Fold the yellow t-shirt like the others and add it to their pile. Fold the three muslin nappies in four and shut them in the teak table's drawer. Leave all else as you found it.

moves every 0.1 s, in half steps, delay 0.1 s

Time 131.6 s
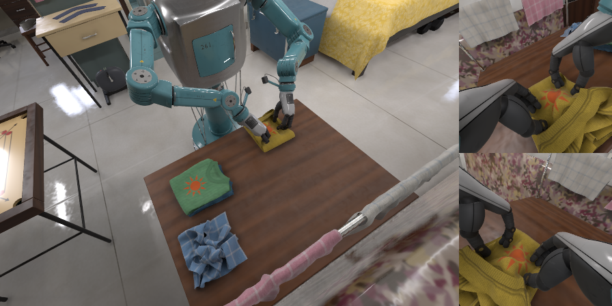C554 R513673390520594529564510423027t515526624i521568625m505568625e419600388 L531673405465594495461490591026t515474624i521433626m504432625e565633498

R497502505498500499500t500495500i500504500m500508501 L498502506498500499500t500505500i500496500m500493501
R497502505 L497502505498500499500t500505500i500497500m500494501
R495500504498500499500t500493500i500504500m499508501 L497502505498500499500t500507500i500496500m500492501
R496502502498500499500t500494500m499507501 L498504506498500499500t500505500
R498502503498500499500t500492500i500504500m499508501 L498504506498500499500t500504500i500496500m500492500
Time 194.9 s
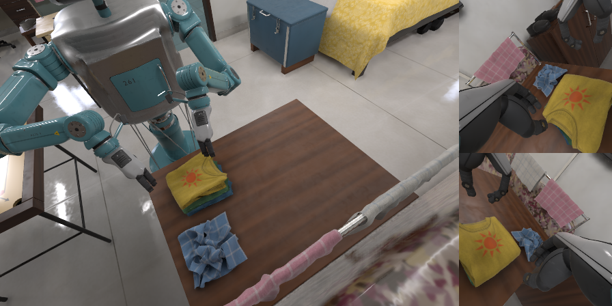C554 R423638321501600500575499433026t515527624i521567625m504567625e331591333 L467638349500600500476500597025t515473624i521433626m504433625e482632427

B556500500
B554500500
B546500500
B534500500
B519500500
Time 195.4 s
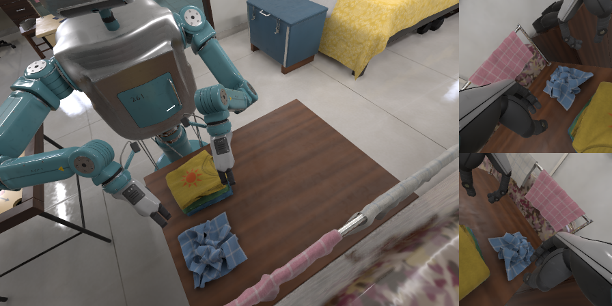C554 R438638296500600500575500433026t515527624i521567625m504567625e345591308 L483638323500600500476500597025t515473624i521433626m504433625e497632403

hold
hold
hold
hold
hold
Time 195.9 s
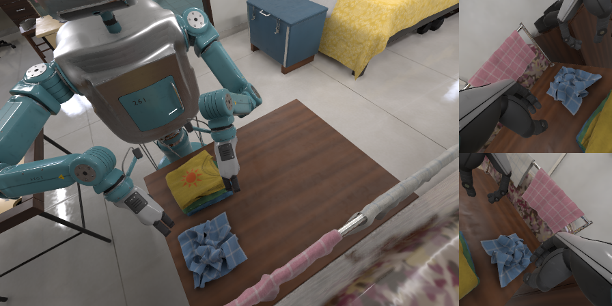C554 R440638293500600500575500433026t515527624i521567625m504567625e348591304 L485638320500600500476500597025t515473624i521433626m504433625e500632399

hold
R501508498500496500500 L495502494500510500500
R502520497500492500500t500499500i500501500m500501500 L490508486500520500500
R503528495498490499500t500503500i500498500m500499500 L489512480500526500500
R503530495498490499500t500500501i500499500 L488514479497528501500
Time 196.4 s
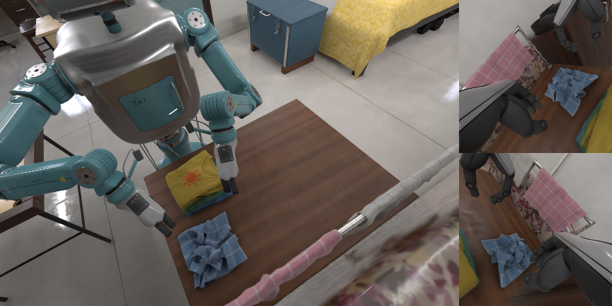C554 R440640292500600500577500436026t515527624i521568625m504568625e348592304 L484639318500600500483500598025t515473624i521433626m504433625e500632398

R503534495498488499500t500504500i500498500 L486518478497530501500
R505538496498488499500t500499500i500500501 L484524477497532501500i500501500
R503542495498488499500 L483530476498532499500
R505542496501488498500 L484534477500530500500
R502544497501490498500 L485538480499528502500e504496498
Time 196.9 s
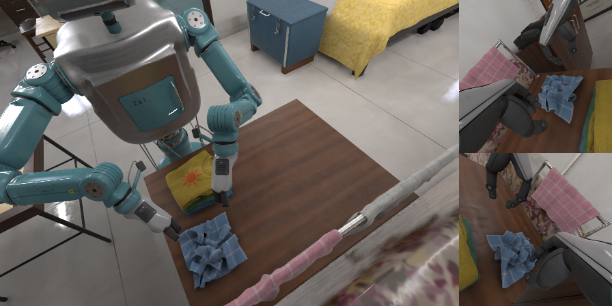C554 R441649291501600499583498444024t515528624i521566626m504567625e347596305 L480644312500600499510501599025t515473624i521434626m504433625e499632398

R504546498498492499500i500500499 L486542481497526501500e511492502
R504548498498494499500 L488546482497522501500e504496501
R503546499 L489546485499516502500
R501546498 L488550489500512500500
R501544498 L490550490
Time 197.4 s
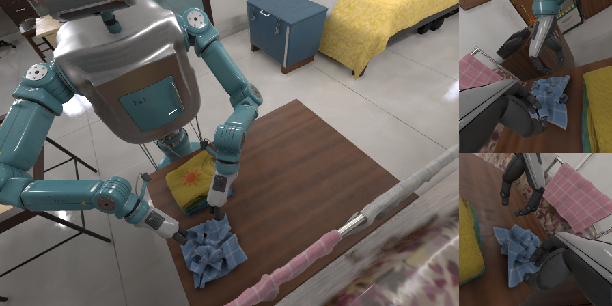C554 R442661290502600499586497450025t515527624i521566625m504567625e348602306 L476655308499600498532502595025t515473624i521434626m504433625e499631397

R501542498 L492550494500502500500
R500540500e508512503 L493552495
R500536500 L495552497
R500532500 L494550498
R500528500 L496546499
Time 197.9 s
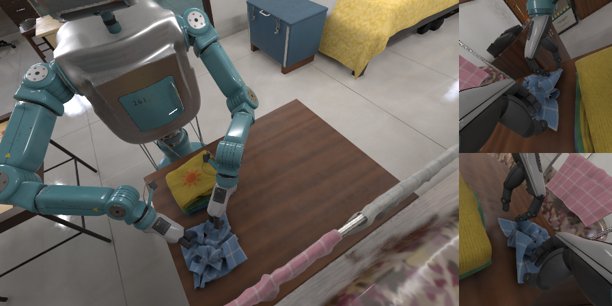C554 R443672290502600499586497450025t515527624i521566625m504567625e350606307 L474669306499600498534502594025t515473624i521434626m504433625e496635398

R500522500 L498538499
R502514501 L500524500
R500506500t500501500
Rt501506499i500497500m500499500
Rt501512497i500494498m500497499
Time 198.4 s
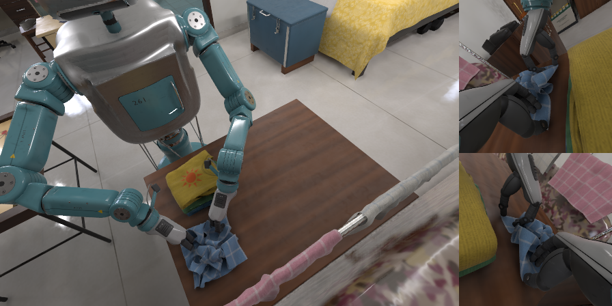C554 R443676290503600499586497450025t515527624i521566625m504567625e350609308 L473676306499600498534503594025t515473624i521434626m504433625e494637399

Rt501514497i499492498m500496499
Rt501508498i500495499 Lt500499501
Rt500500501i500499500m500499500
R500502500t500496502i500502501
Rt500495502m500500501
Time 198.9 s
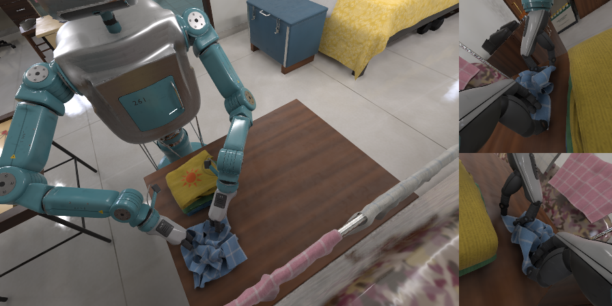C554 R443677290502600499586497450007t516539622i521559623m504563624e350609308 L473676306499600498534502594025t515473625i521434626m504433625e494637399

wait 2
Rt499496501i500501501 Lt500498500i500501500m500502500
Rt499495501i500502501 Lt500498499
Rt499494502 Lt500497499i500502500
Rt500494502i500502501m500501501 Lt500495499i500503499
Lt501489498i500506498m500502499
Rt500494501i500501500 Lt501484496i499509497m500504498
Rt500495501m500499500 Lt501486496i499508498
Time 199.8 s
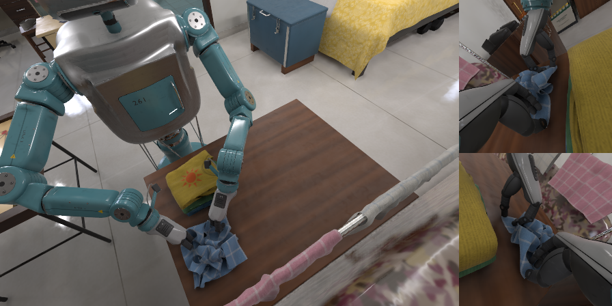C554 R443676290503600499586497450014t515534624i521563626m504564626e350609308 L473676306499600498534502594017t515468624i521438625m504435625e494637399

Ri501500500 Lm500503499
Rt499495501 Lm500502500
Rt500499501i500499500m500499500 Lt501497499i500503499m500502500
Rt500506499i499495499m500497499 Lt501496499m500502500
Rt501512496i499491497m500495498 Lt499511504i501494503m500499502
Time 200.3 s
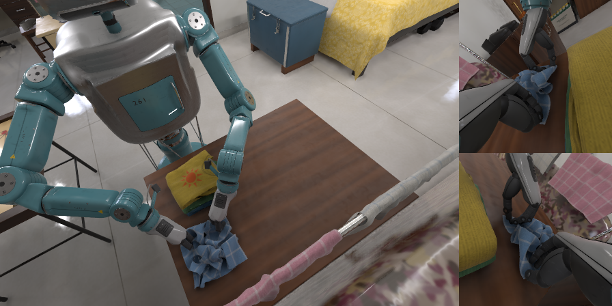C554 R443676290503600499586497450014t515533624i521562625m504562625e350609308 L473677306499600498534502594000t516456621i520445623m504440623e494637399

Rt501513496i500491497m500495498 Li501493503
Rt501510497i500494498m500496499 Lt499507503m500497502
Lt500498500i500500499m500501500
Ri500495499 Lt501492498i500505498m500503499
Rt500507497m500497499 Lt501487495i499509497m500505498
Ri499494498
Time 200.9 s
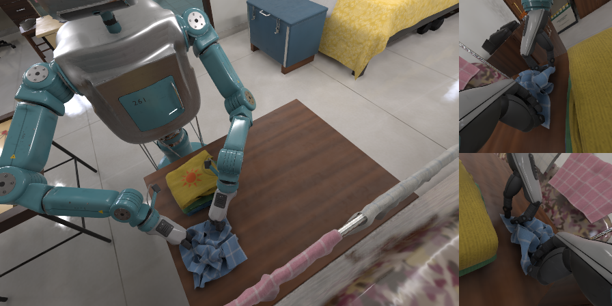C554 R443677290503600499586497450000t516542622i521556624m504557624e350609308 L473676306499600498534502594003t515460623i521443624m504441625e494637399

Rt500508497m500497499
hold
Ri500494498 Lt502494498
Rm500497499 Lt500508503i501499502m500500502
Lt501505502i501497501m500498501
Lt500506503i501496502m500498502
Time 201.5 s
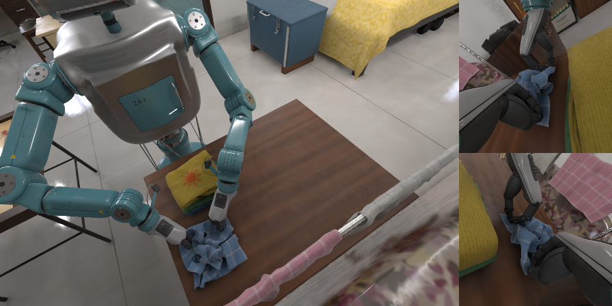C554 R443676290503600499586497450000t516542622i521556624m504556624e350609308 L473677306499600498534502594000t515456622i521446624m504444624e494637399

Lt500502501i500498501m500499501
Lt501496499i500503500m500502500
Lt501489496i499508497m500505498
Lt502488495i499509497
hold
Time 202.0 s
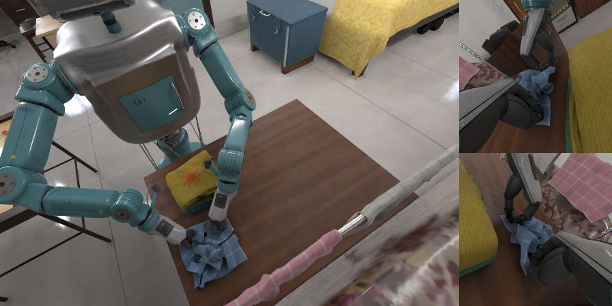C554 R443676290503600499586497450000t516542622i521555624m504556624e350609308 L473676306499600498534503594000t515455622i521447624m504446624e494637399

hold
hold
R499494497 L503494499t500505503i500499501m500499502
R499484494 L506484499t500503503i500502501m500502502
R500470493t501509497 L506472499t501501502i500503501
R499464494 L507466500t501496500i500506499m500505500
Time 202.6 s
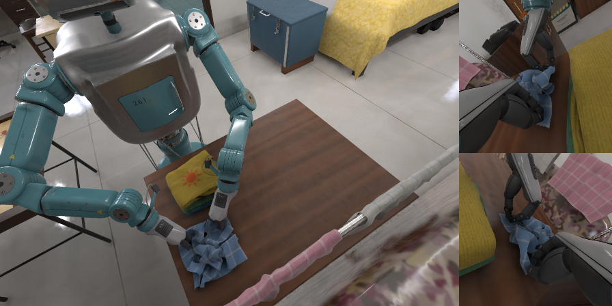C554 R443675289502600499586497450000t516542622i521556624m504556624e350608307 L474675306499600498534502594000t514458624i521446626m504447625e494636399

R499464494i500493498 L507464500t501495500i500506498m500505500
R501474496m500497499 L506474499i500503499m500501500
Lt501497499i500501499m500500499
Lt501498499i500501500m500499499
Rt500510496i499493497
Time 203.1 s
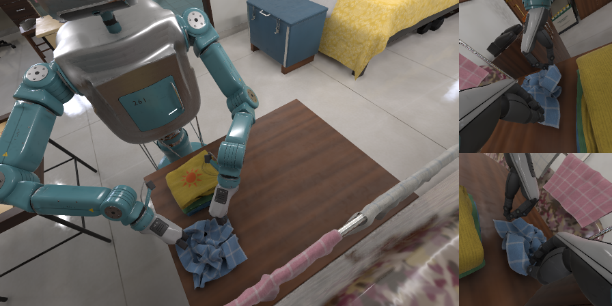C554 R443668288502600499586497450000t516542622i521555625m504556624e349605307 L475668306499600498534502594000t515458626i521448626m504450626e496634398

R500500500m500497499 L500500500t501497499i500504499m500501500
hold
Li499503499
Lt500498499i499502499
hold
Lt501497499m500501499
Lt501496499i500503499
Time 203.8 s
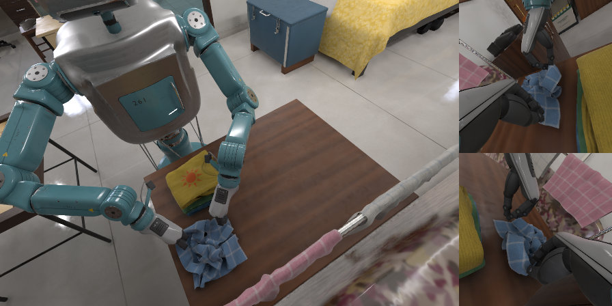C554 R443668288502600499586497450000t516542622i521555624m504556624e349605307 L475668306499600498534502594000t514458625i521448626m504450626e496634398

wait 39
L497500498
L493500495500502500500t501498499i500502499m500500499
L492500494t501504500i500496500m500494500
L492502494501502498500t501502499i500499499m500497500
L493502495501502498500t500507500i500494500m500493501
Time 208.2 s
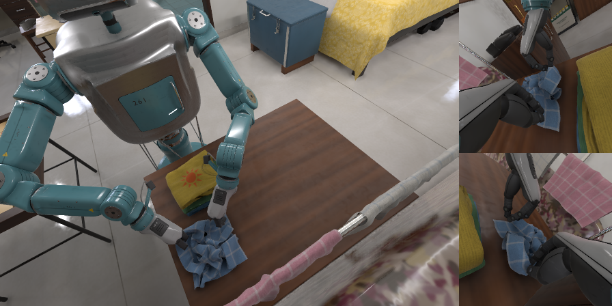C554 R443668288502600499586497450000t516542622i521555624m504556624e349605307 L474668305499600498535502594000t515459625i522447626m504447625e496634397

L493502495t500502500i500498500m500498500
L493502495500502500500t500507500i500493500m500494500
L493504495t500502500i500498500m500498500
L495504497502502501500t500507500i500493500m500493500
L497504498t500502500i500498500m500498500
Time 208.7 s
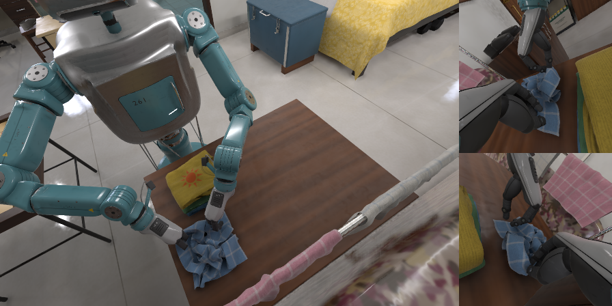C554 R443668288502600499586497450000t516542622i521555624m504556624e349605307 L472669304500600498537501593010t515466624i522441625m504441625e494633396

L497504498t500507500i500493500m500493500
L497504498t500502500i500498500m500498500
L498506499t500507500i500493500m500494500
L498506499t500511500i500490500m500490500
L500508500t500513500i499487500m500487500
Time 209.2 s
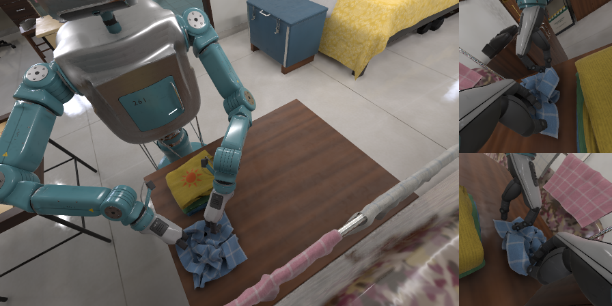C554 R443668288502600499586497450000t516542622i521555624m504556624e349605307 L472670303499600499537501593026t515473624i522433625m504433625e493633395

L500512500
L500518500i500496500
L500520500
L500522500
L500522500
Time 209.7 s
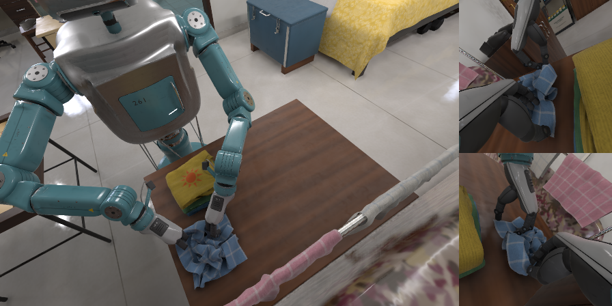C554 R443668288502600499586497450000t516542622i521555624m504556624e349605307 L472674303500600499537501593048t515484624i521422625m504421625e493634395

L500514500
L500506500
hold
Lt501500500
hold
Lt501498500i500501500m500501500
hold
Lt501497500i500502500
Lt501490499i500506499m500503499
Lt501484498i499509499m500505499
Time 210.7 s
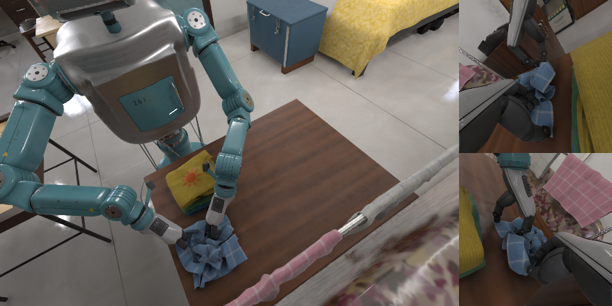C554 R443668288502600499586497450000t516542622i521555624m504556624e349605307 L472676303500600499537501593047t515484624i521424625m504422625e492635395

Lt501484498i499509499m500506499
Li500506499m500505499
Lt500497500m500504500
Lt500502501
Li500500501
Lt499507501i500496501m500498501
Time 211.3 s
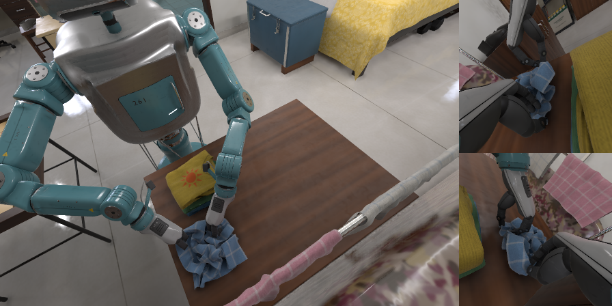C554 R442668288502600499586497450000t516542622i521555624m504556624e349605307 L471676303499600499537501593021t516468623i521434624m504430624e492635396

Lt499511502i500493501m500496501
Lt499511502i500493501m500496501
Lt500510501i500495500m500496500
Lt500509501i500498500m500498500
Lt500508500
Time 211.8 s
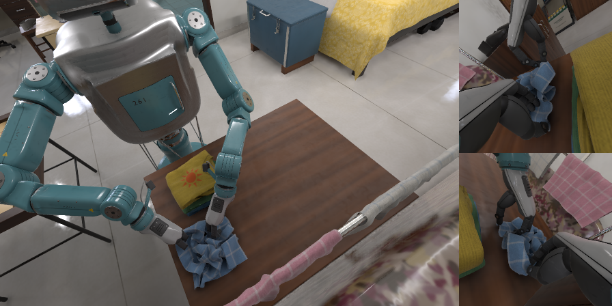C554 R442668288502600499586497450000t516542622i521555624m504556624e349605307 L471676303499600499537501593037t515478624i521426625m504426625e492635395

hold
Li500501500m500501500
Lt501495500i500502500
Lt501488499i500506499m500503499
Lt501482497i500509498m501505499
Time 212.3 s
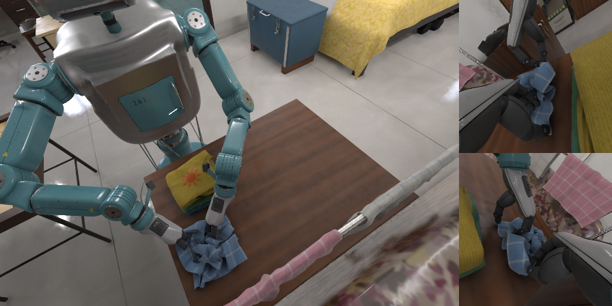C554 R442668288502600499586497450000t516542622i521555624m504556624e349605307 L471676303500600499537501593039t515481624i521427625m504426625e492635395

Lt501485497
Li500505500m500504500
Lt500500501i500501501
Li500499501
Lt499507502i500496501m500499501
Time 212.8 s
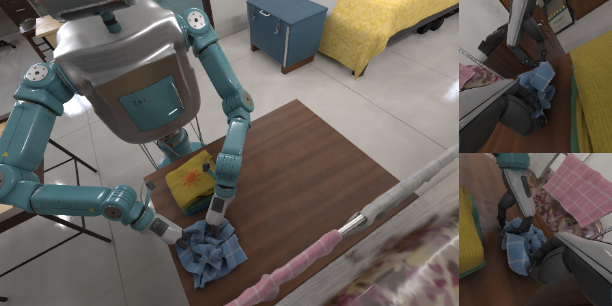C554 R442668288502600499586497450000t516542622i521555624m504556624e349605307 L471676303499600499537501593017t516466622i521436624m504432624e492635396

Lt499510502i500494501m500497501
Lt500510502i500493501
Lt500509501m500497501
Lt500508501i500496501m500497501
Li500500501m500499500
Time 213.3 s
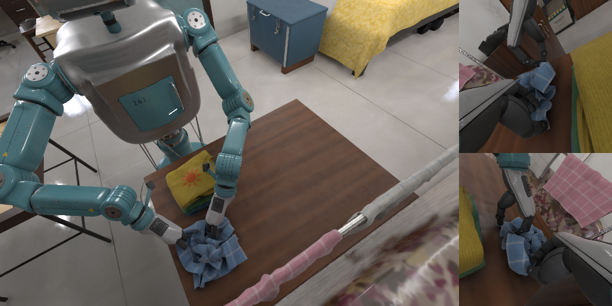C554 R442668288502600499586497450000t516542622i521555624m504556624e349605307 L471676303499600499537501593031t515475624i521429625m504430625e492635396

Lt500505501i500501500
Lt500498500i500502500m500501500
Lt501490498i500506498m500503499
Lt501484497i500509498m500505499
Lt501484497i500508498m500505499
Li500506499m500504499
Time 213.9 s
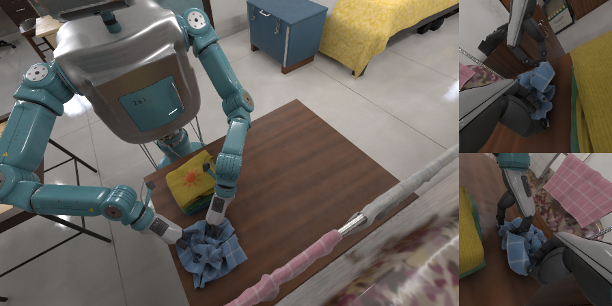C554 R443668288502600499586497450000t516542622i521555624m504556624e349605307 L472676303499600499537501593018t516467622i521436624m504432624e492635396

Lt500497500i500503500m500503500
Lt500501500i500501500
Lt500506502i500497501m500499501
Lt499509502i500495501m500498501
Lt499510502i500494501
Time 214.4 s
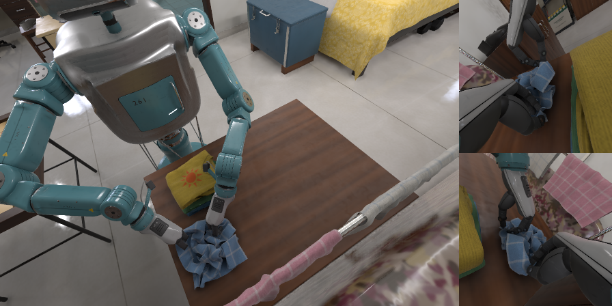C554 R442668288502600499586497450000t516542622i521555624m504556624e349605307 L472677303499600499537501593012t516464623i521439624m504436624e492635396

Li500496502m500499501
Lt499506501
Lt500502501i500498501m500499501
Lt501493499i500501499m500502499
Lt501487497i500505498m500504499
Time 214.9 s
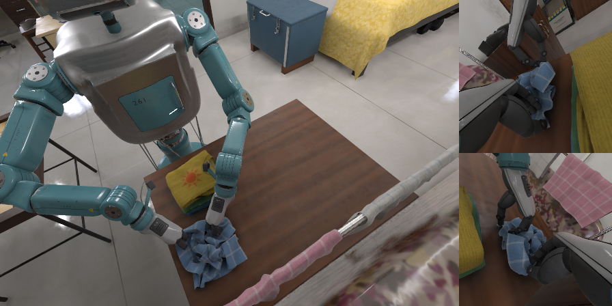C554 R442668288502600499586497450000t516542622i521555624m504556624e349605307 L472676303499600499537501593022t515472624i521435625m504434625e492635396

Lt502484495i500508497m500505498
Lt501488497
Lt500496499i500503500
Lt500501501i500500501m500500501
Lt499503502i500499501
Lt499504502i500498501
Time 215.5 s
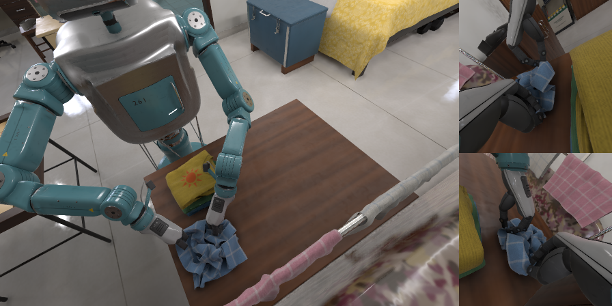C554 R443668288502600499586497450000t516542622i521555624m504556624e349605307 L472677303499600499537501593002t516457621i521442623m504439624e492635396

Lt499504502m500500501
Lt500504501i500498501
Li500498501
Lt500503501i500498501
hold
Lt500502501i500498501
Lt500504501m500499501
Lt500502501
Lt500495499i500503500m500502500
Lt501488496i500507497m500504498
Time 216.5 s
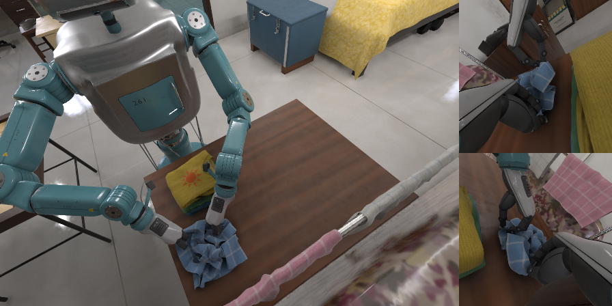C554 R442668288502600499586497450000t516542622i521555624m504556624e349605307 L472676303499600499537501593009t516464624i521440625m504439625e492635396

Lt501485495i500510497m500505498
Lt501488495i500508497m500505498
hold
hold
Lt501489496i499508497
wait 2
R498498499 L500496500
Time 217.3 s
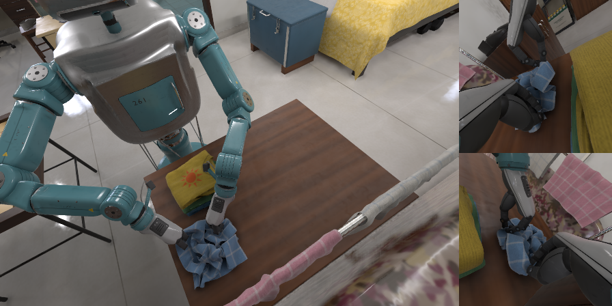C554 R442668288502600499586497450000t516542622i521555624m504556624e349605307 L472676303499600499537501593000t516457622i521443624m504444623e492635396

R499494497 L500492500
R499490497 L500484500i499509497
R499488497 L503480499m500503500
R498484496 L504478501
R498482496 L506476502t501488495
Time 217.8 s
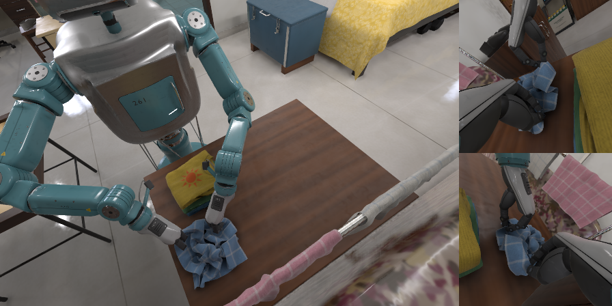C554 R442666288502600499586497450000t516542622i521555624m504556624e349604306 L472673303500600499537501593000t516457622i521443624m504445624e493634395

R499480497 L506472502i500510497
R499478497 L507468500
R501474496 L509466501
R501470496 L511462502i499510496m501503499
R501466496498500499500 L514458505497498501500t501487495
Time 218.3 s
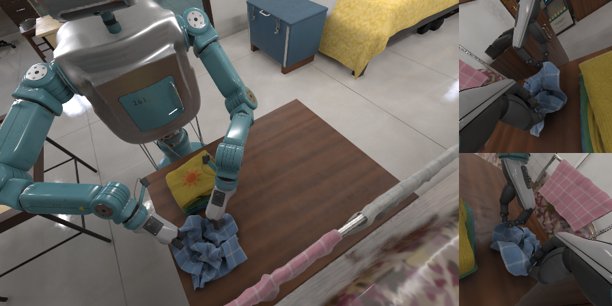C554 R442660287503600499586497450000t516542622i521555624m504556624e348601306 L474665304500600499537501593000t516457622i522444625m504445624e495632395

R501460496498500496500 L517452504494494501500
R502454497496500492500 L523446506493492503500
R502450497495500489500 L527442507489488505500
R503444495494500488500 L528440509485486504500
R502440494492500487500e481476499 L529438510485484504500
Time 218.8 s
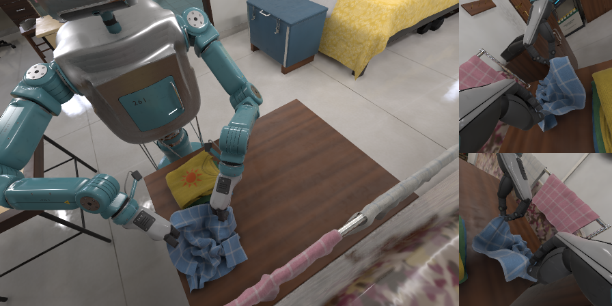C554 R443648285508600495586490450000t516542622i521555624m504556624e345598305 L479651305497600492530509595000t516457622i522444625m505445624e500630396

R501438496492498487500 L529436510483482503500
R501440496493498485500 L529436510482482505500
R502442497493500485500 L524440514483484503500
R502444497493500485500 L521442515483486503500
R504444498491500484500 L520444514484488501500
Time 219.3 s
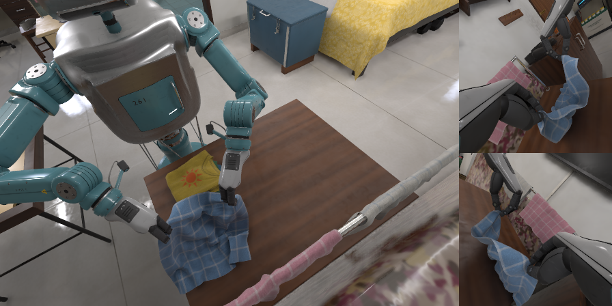C554 R444632284521597488584476451000t516542622i521556624m504556624e340593306 L486634307496597476515524596000t516457622i522444625m505445624e505630402

R506446499491502484500 L520444514484490501500
R506448502493502485500 L517446514483490500500
R508450503492502487500 L517448514483490500500
R509452504490502486500 L514452512483490500500
R511452502491502484500e500490500 L515454510483490500500
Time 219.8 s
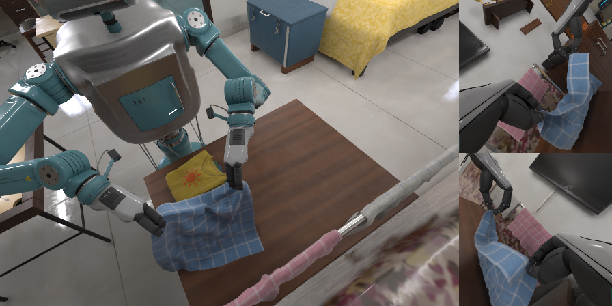C554 R446618284533592480579461453000t516542622i521556624m504556624e338591306 L491620310498592461505539592000t516457622i522444625m505445624e508630405

R509456504493502485500 L512458511484492501500
R509458504492504487500 L512460511486492500500
R509464504494504488500 L510464510486494500500
R511466505494502488500 L512466508486494500500
R508470506492502490500t501510497 L510470507488494499500
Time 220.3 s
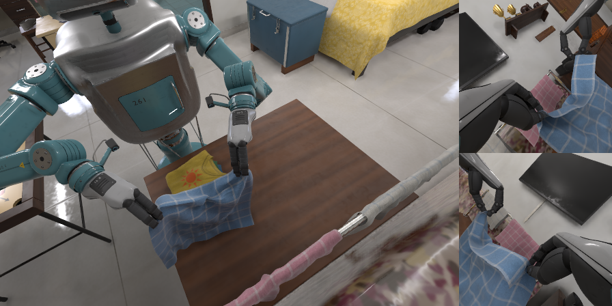C554 R449607285543586473573449454000t516542622i521555624m504555624e338590306 L495609312501586448499552586000t516457622i522444625m505445624e509630408

R507474505494502491500 L507474507491494499500
R503484502 L504484505
Ri500492497m501496499 L502494501497500501500
Rt501510496
L500502500500500500500
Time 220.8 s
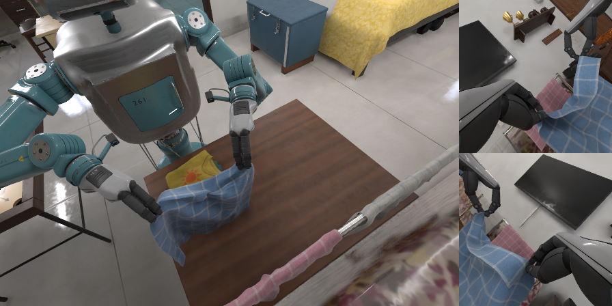C554 R450602285547583469570444455000t516542623i521555624m504555624e338590306 L496604313502583444496557582000t516457622i522444625m505445624e509630408

Rt500511496
hold
hold
hold
hold
